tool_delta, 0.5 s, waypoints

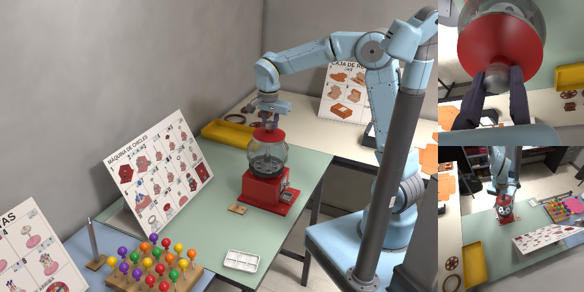R 160 618 1214, 0 100 0, -87 0 49, 29. Base. Camera 918, 0 50 86, 100 0 0

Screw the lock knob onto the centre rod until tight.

R488494500498500621471 B500500500
